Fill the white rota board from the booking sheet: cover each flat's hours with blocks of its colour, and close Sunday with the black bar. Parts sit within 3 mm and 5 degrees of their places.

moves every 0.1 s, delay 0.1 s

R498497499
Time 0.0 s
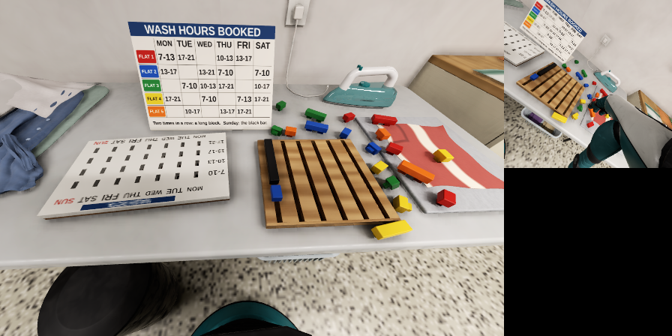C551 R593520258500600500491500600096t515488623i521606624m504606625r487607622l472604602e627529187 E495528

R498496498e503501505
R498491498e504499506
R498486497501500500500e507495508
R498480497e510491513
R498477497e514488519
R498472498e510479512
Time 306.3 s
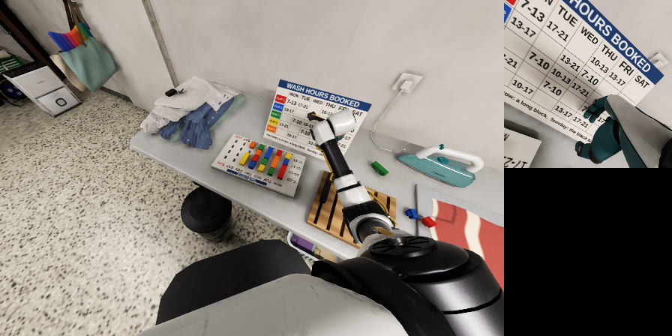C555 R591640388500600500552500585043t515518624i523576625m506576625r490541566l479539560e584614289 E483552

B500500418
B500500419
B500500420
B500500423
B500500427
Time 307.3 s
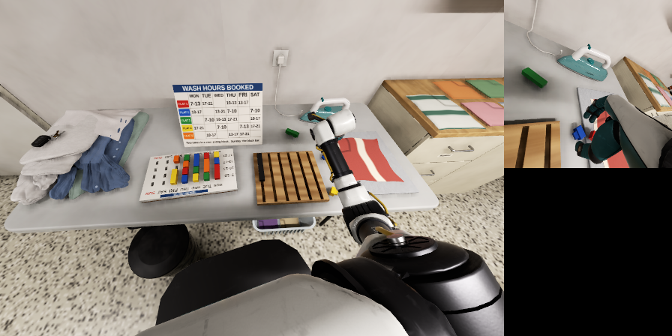C555 R591640388500600500552500585043t515518624i523576625m506576625r490541566l479539560e584614289 E483552

B500500474
B500500483
hold
hold
hold
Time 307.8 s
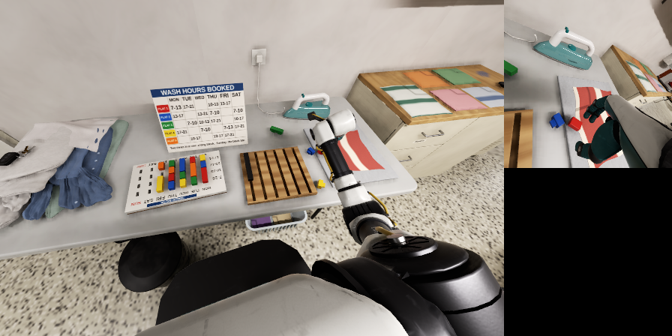C555 R591640388500600500552500585043t515518624i523576625m506576625r490541566l479539560e584614289 E483552

R505505506t500505500i500496500m500495500 B500500500
R510513513
R513523518i500496500
R512530517t500504499i500499500m500498499
R508532511t499500500i500499500m501500500
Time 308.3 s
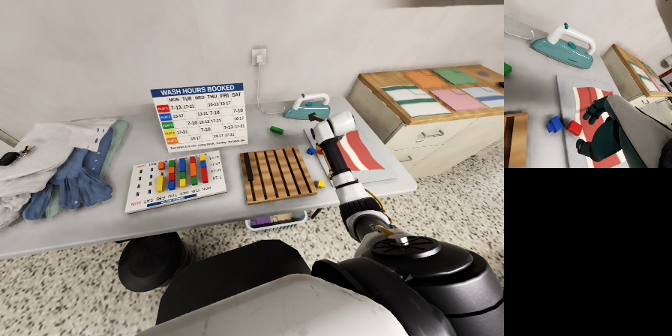C555 R594645392500600500552500585035t516522624i523572625m506571625r490541566l479539560e582613292 E483552

R503529505m500501500
R501522500501500500500m500501500
R500516499
R500508498
R499502499
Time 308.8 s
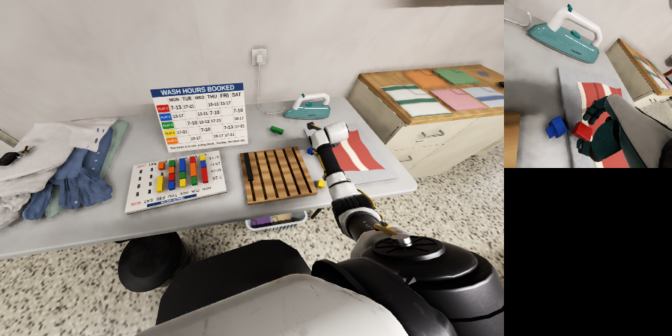C555 R597658396500600500552500585034t515522624i523571625m506572625r490541566l479539560e577614294 E483552

hold
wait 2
Rt500505500i500496500m500496500
hold
Rt500505500m500496500
Rt500505500i500496500m500496500
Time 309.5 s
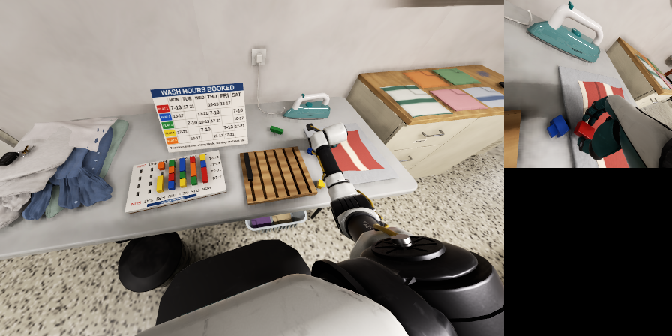C555 R596660396500600500552500585027t515526624i523568625m506568625r490541566l479539560e577614294 E483552

Rt500504500m500496500
Rt500504500i500496500m500496500
Rt500501499i500501500m500501500
Rt501507498i500498500m500498499r500500499l500500499
Rt501514496i499495499m500495498r500500497l501500497
